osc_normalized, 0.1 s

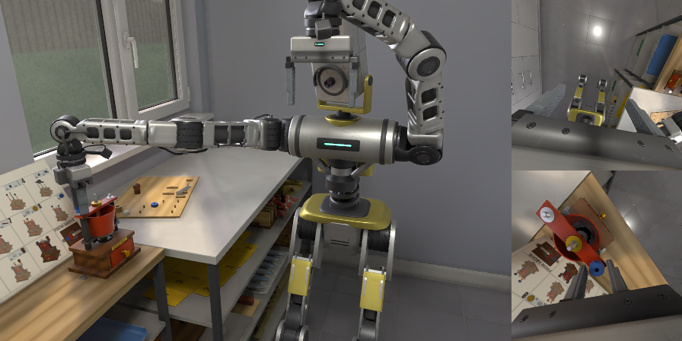R 466 -600 195, 0 0 -100, 45 89 0, 35. L 403 13 485, 0 0 -100, 0 -100 0, 110. Base. Camera 1202 189 624, -88 -35 -33, -36 93 -3

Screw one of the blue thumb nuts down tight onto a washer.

[0.000, 0.000, 0.000, 0.001, 0.000, 0.312, 0.37, 0.000, 0.000, 0.000, 0.000, 0.000, 0.000, -1.00, 0.000, 0.000, 0.000]
